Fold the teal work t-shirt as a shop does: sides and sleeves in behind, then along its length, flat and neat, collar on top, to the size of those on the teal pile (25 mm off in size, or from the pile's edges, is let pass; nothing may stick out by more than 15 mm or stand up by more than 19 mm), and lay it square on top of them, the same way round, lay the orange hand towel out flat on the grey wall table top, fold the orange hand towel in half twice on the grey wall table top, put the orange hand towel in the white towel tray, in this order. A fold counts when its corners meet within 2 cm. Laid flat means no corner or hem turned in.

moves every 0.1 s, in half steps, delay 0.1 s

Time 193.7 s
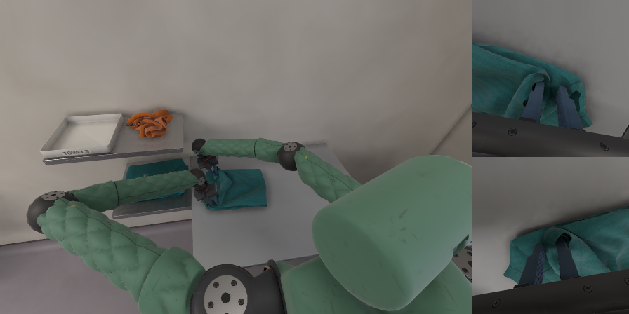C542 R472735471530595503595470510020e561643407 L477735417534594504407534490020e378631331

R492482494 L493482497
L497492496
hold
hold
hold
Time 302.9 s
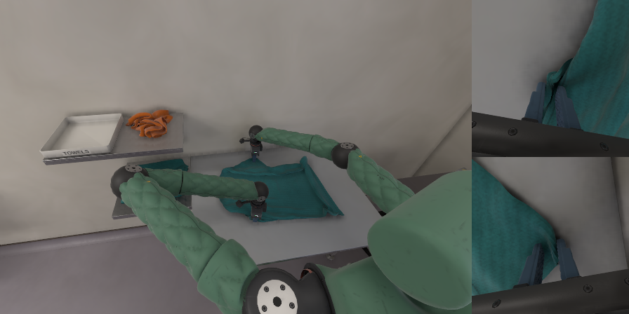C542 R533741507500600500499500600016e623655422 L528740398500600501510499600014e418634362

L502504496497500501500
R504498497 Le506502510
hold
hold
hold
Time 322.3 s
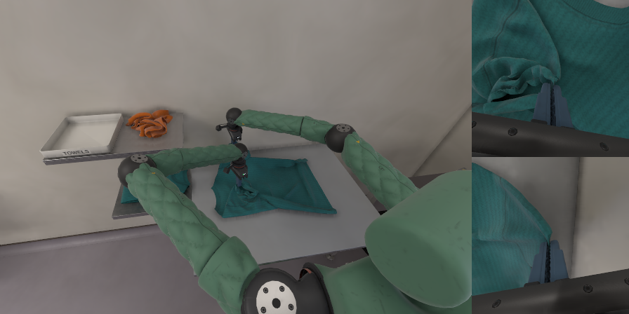C542 R500701498498598521463480591004e610630420 L508731445501599486453513587003e424629368

L501496498500498500500
hold
hold
hold
L506500501500502500500
L510502502500504500500
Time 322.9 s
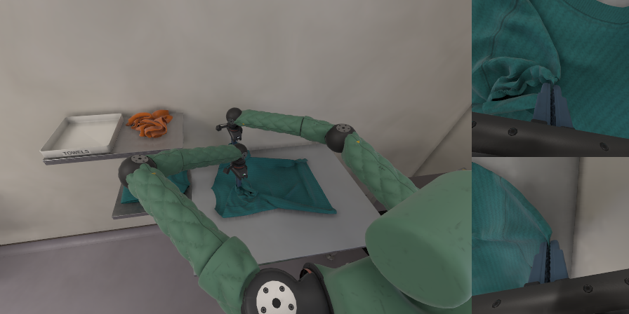C542 R500701498498598521463480591004e610631420 L508731445502599486453513587003e424629369

L513504506500504500500e522510524
L514506509500506500500e522510524
L517512510500508500500e524514525
Re470514493 L520516509501508498500
L520514509
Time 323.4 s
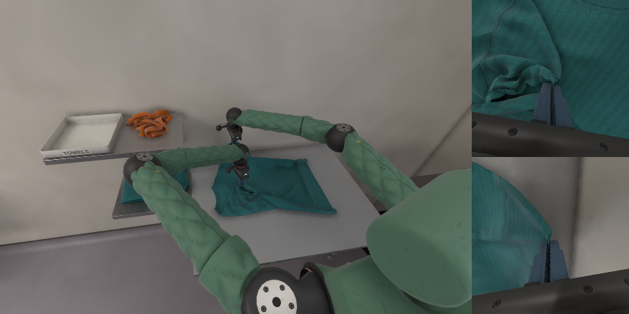C542 R500701498498598521463480591004e610630420 L511735447501599486458513590003e428630373

L516508508
L514510502
L510506502502500501510
L505502503
L502498505500500500523
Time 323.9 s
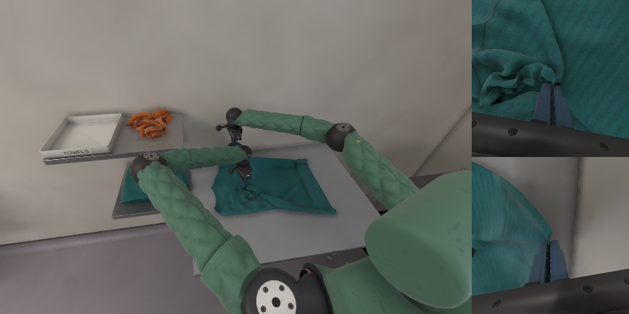C542 R500700498498598521463480591004e610629420 L515738449502599487459513590003e430632375

L501496507
L500496509
L500498504
L501498503
L501498512
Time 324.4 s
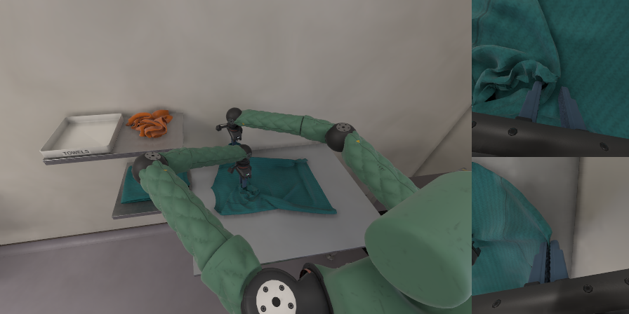C542 R500701498498598521463480591004e610629420 L514738451502599486459513590026e431632376

L500500524
L497500534
L498496537
L498484532e526506524
L500474524
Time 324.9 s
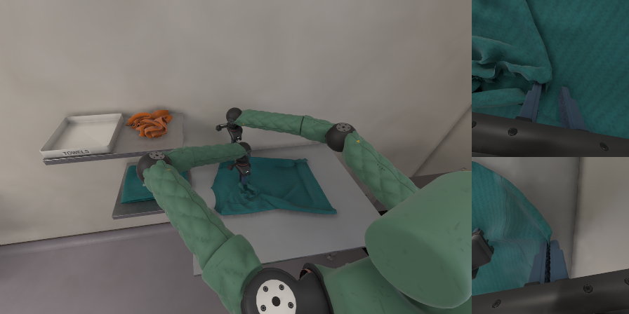C542 R500701498498598521463480591004e610629420 L514738459502599486459514590026e435633379

L500478513
hold
hold
hold
hold
L502486496502502501500
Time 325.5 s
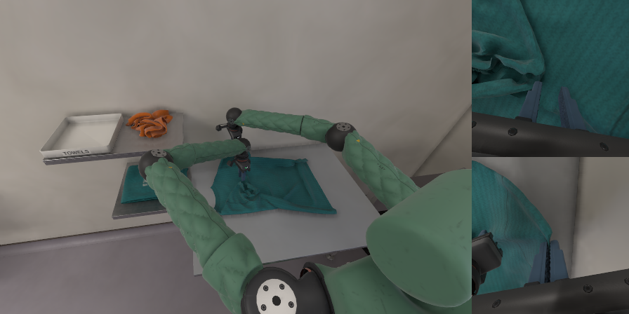C542 R500701498498598521463480591004e610629420 L513735461502599486459513590026e435632379

L503476495504504502503
L505464489506506501503
L506458483506508501504
L507450477509512500500e488480488
L510444469511514501500
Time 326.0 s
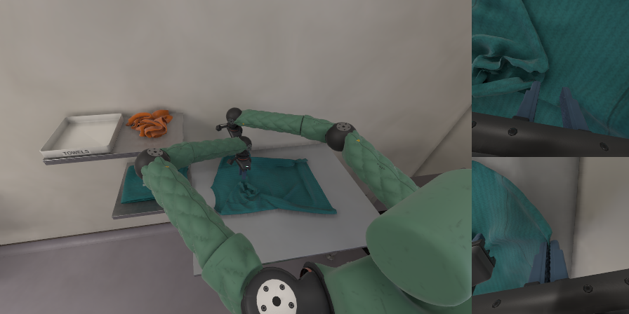C542 R500700498498598521463480591004e610629420 L514728459501600491464509593030e432627376

L516442461511516501500
L520444458511516501503
L523452456511518501500
L529456454508516502500e492482489
L527466457506512501500e496484494
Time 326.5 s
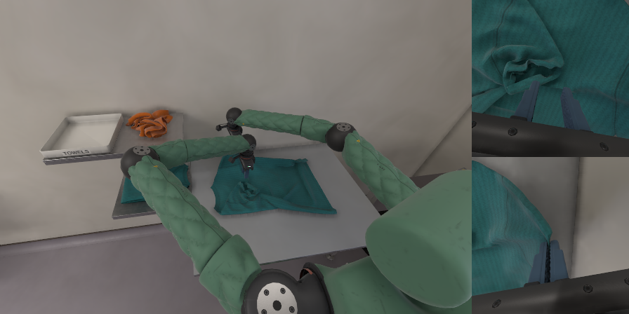C542 R500700498498598521463480591004e610629420 L518715449500600501478499598033e426620370

L523470465506510501500
L518480471504508502500
L515484478502506501500
L508490488
hold
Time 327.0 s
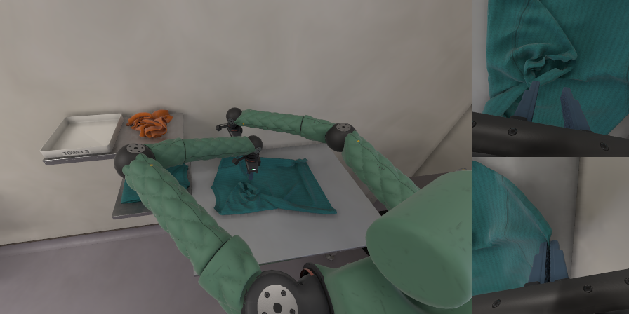C542 R500701498498598521463480591004e610629420 L522709442499600505486495599033e425617368

L504496497
hold
hold
hold
L503502499500504500500
R503498499 L502508501500510500500
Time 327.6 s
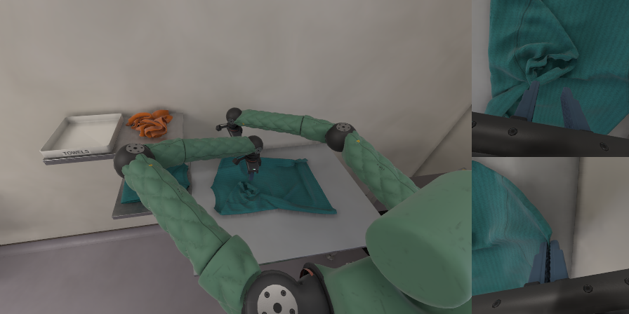C542 R500701498498598521463480591004e610629420 L523710441499600505486495599033e425617368

R502498501 L503514504500518500500
R503500504 L503518504499522502500
R503500504 L505522504497528501500
R503500504 L504526506497532501497
R502500505 L504528506497534501500e514520518
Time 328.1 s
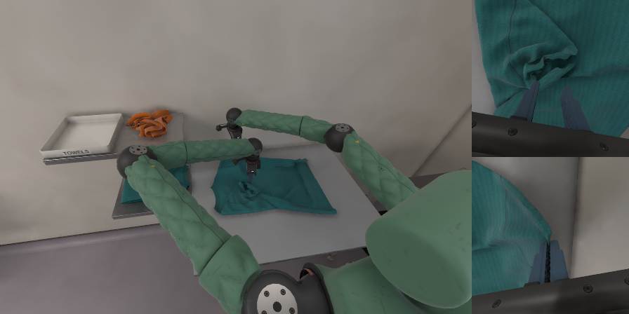C542 R500701499498598521463480591004e609630420 L523715443500600503508497600033e426620370

R502500505 L504526506497536501500
R503500504 L505522504497534501500
R503500504 L505522504497534501500
R503500504 L504520502497534501500
R503502504 L504520502497536501500
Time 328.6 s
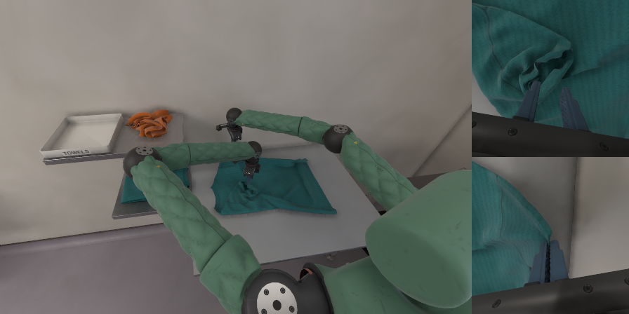C542 R500703501498598521463480591004e607631420 L523723445500600500539500592030e428624373

R505504509 L504526502500536500497e513520515
R505506513 L504536502500534500500e513520515
R505506513 L502538501500532500497
R504506511 L501538498500528500500
R505502509 L501536498500518500500
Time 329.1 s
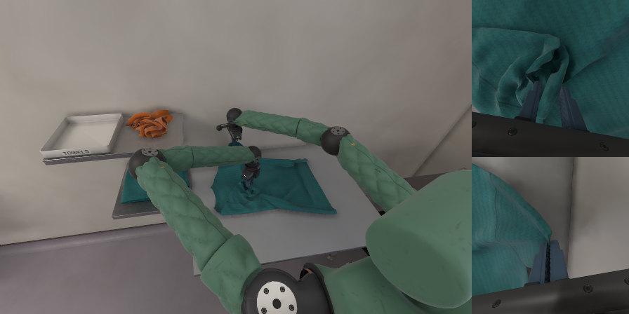C542 R500705505498598521463480591004e605633419 L523732446500600500565500576027e430628375

L501534498
R503498499 L503526499
L503516499
L504508497
hold
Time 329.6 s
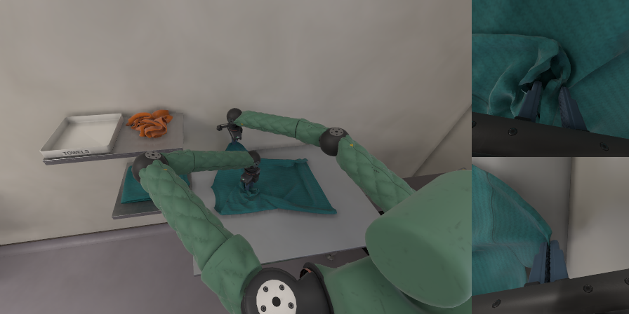C542 R500706505498598521463480591004e604634419 L523739446500600500567500575027e431632376

hold
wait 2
L503496499502500501495
L504494500502500501490
L504494500500500500500
L504494502500500500490
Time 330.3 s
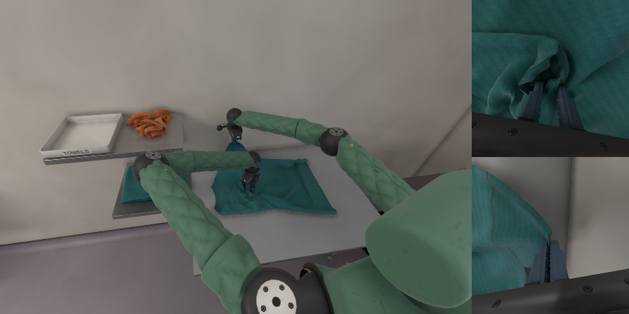C542 R500706505498598521463480591004e604634419 L524738446500600500567500575017e431632376

L504494502
L504494500500500500496
L504494500
L504494500500500500495
L504494500
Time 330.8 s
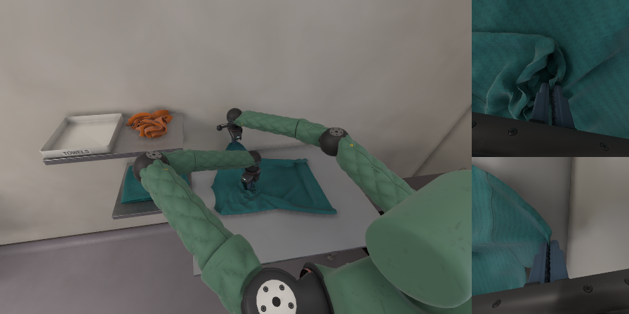C542 R500706505498598521463480591004e604634419 L524738447500600500567500575003e432631376

L504494500
hold
hold
hold
L505494503
L510492507500498500500
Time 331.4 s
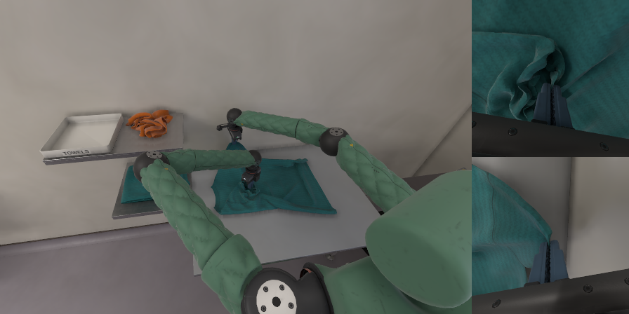C542 R500706505498598521463480591004e604634419 L525737447500600500567500575003e432631377

L512488512
L514484518500498500500e522502519
L514478522500496500500e524494520
L514472527502494501500e524498520
L508468526502490501500e517502515
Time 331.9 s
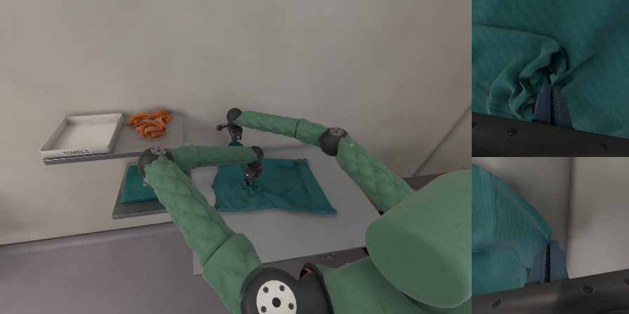C542 R500706505498598521463480591004e604634419 L528733452500600500564500577003e436629380

L501466525500484500500e517502515
L497470521500484500500e513500510
L497472516500486500500
L496478509500488500500
L497482505500492500500
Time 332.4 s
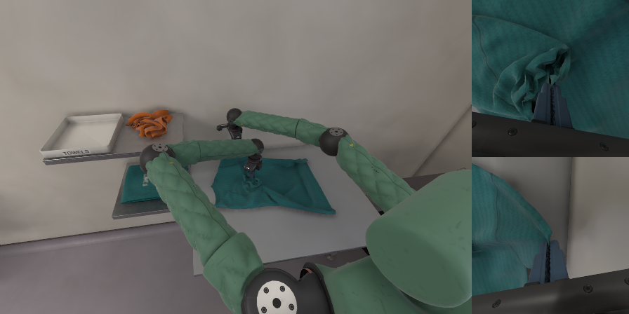C542 R500706505498598521463480591004e604634419 L527727458500600500554500584003e437626380

L499490502
hold
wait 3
L500490491501498498500
L497482483502496496500
L492472474503494495500
